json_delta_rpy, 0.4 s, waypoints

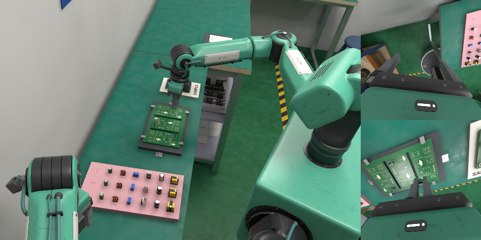R 571 -325 78, 1 0 -100, 24 -97 0, 12. L 439 375 224, 0 0 -100, 0 -100 0, 110. Camera 109 632 915, 31 -69 -65, -86 -49 11

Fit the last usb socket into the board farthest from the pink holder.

{"right": {"position": {"x": -4.6, "y": -43.2, "z": -14.2}, "rotation": {"roll": -0.3, "pitch": -0.1, "yaw": 8.3}, "grip": 0.00}, "left": {"position": {"x": 0.0, "y": -0.1, "z": -0.1}, "rotation": {"roll": 0.1, "pitch": 0.0, "yaw": 0.0}}}
